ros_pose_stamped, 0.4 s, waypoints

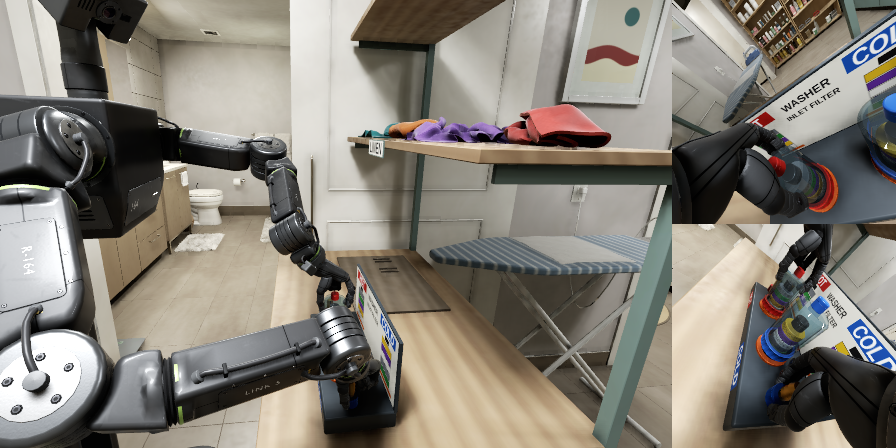R 496 -278 53, -1 -1 -100, 57 82 -1, 19, tips 13 24 104, 20 55 105, 6 56 105, -8 34 53, -18 33 48. L 510 -80 119, 0 0 -100, -97 -26 0, 51, tips 13 -8 105, 20 -71 106, 5 -71 105, -8 -34 54, -18 -33 49. Base. Camera 366 -722 493, 21 94 -27, 98 -21 2
right_pose: {position: {x: 0.4962, y: -0.2780, z: 0.0534}, orientation: {x: -0.301, y: -0.954, z: 0.005, w: 0.002}}
right_gripper: {position: 0.0194}
right_thumb: {thumb_x: 0.0130, thumb_y: 0.0236, thumb_z: 0.1040}
right_index: {index_x: 0.0199, index_y: 0.0552, index_z: 0.1047}
right_middle: {middle_x: 0.0055, middle_y: 0.0560, middle_z: 0.1048}
right_ring: {ring_x: -0.0082, ring_y: 0.0338, ring_z: 0.0535}
right_little: {little_x: -0.0180, little_y: 0.0330, little_z: 0.0481}
left_pose: {position: {x: 0.5100, y: -0.0801, z: 0.1188}, orientation: {x: -0.792, y: 0.610, z: 0.002, w: 0.000}}
left_gripper: {position: 0.0507}
left_thumb: {thumb_x: 0.0133, thumb_y: -0.0079, thumb_z: 0.1047}
left_index: {index_x: 0.0199, index_y: -0.0711, index_z: 0.1056}
left_middle: {middle_x: 0.0047, middle_y: -0.0714, middle_z: 0.1051}
left_ring: {ring_x: -0.0085, ring_y: -0.0341, ring_z: 0.0537}
left_little: {little_x: -0.0177, little_y: -0.0328, little_z: 0.0487}
base: {forward: 0.0000, left: 0.0000, turn_left: 0.000}

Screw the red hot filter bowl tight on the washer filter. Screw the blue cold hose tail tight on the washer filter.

right_pose: {position: {x: 0.4966, y: -0.2770, z: 0.0545}, orientation: {x: -0.706, y: -0.708, z: 0.001, w: -0.001}}
right_gripper: {position: 0.0044}
right_thumb: {thumb_x: 0.0151, thumb_y: 0.0456, thumb_z: 0.0958}
right_index: {index_x: 0.0181, index_y: 0.0441, index_z: 0.1020}
right_middle: {middle_x: 0.0051, middle_y: 0.0454, middle_z: 0.1003}
right_ring: {ring_x: -0.0082, ring_y: 0.0338, ring_z: 0.0508}
right_little: {little_x: -0.0175, little_y: 0.0332, little_z: 0.0450}
left_pose: {position: {x: 0.5090, y: -0.0792, z: 0.1178}, orientation: {x: -0.415, y: 0.910, z: 0.004, w: -0.001}}
left_gripper: {position: 0.0357}
left_thumb: {thumb_x: 0.0143, thumb_y: -0.0319, thumb_z: 0.1007}
left_index: {index_x: 0.0190, index_y: -0.0571, index_z: 0.1046}
left_middle: {middle_x: 0.0047, middle_y: -0.0573, middle_z: 0.1031}
left_ring: {ring_x: -0.0084, ring_y: -0.0341, ring_z: 0.0508}
left_little: {little_x: -0.0174, little_y: -0.0328, little_z: 0.0457}
base: {forward: -0.0001, left: 0.0003, turn_left: 0.000}
